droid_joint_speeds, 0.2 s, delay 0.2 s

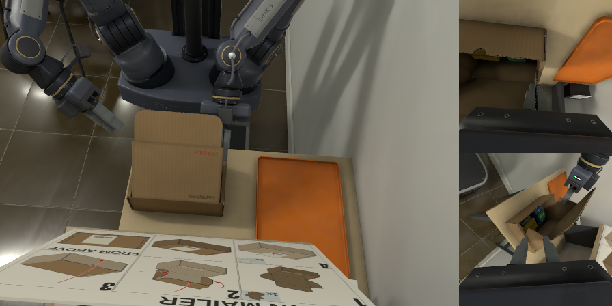R joints -28 6 -31 104 32 61 5, 436 -132 179, 23 69 -69, 29 62 73, 30. L joints -34 7 -4 125 -78 35 85, 461 116 127, 74 0 -67, 0 100 0, 2. Torso joints 362. Base. Camera 896 111 890, -50 3 -87, -5 100 6

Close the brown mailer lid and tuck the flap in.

[0.27, 0.24, -0.02, -0.14, 0.51, 0.54, 0.03, 0.73, 0.00, 0.00, 0.00, 0.00, 0.00, 0.00, 0.00, 1.00, 0.000, 0.000, 0.000, 0.00]
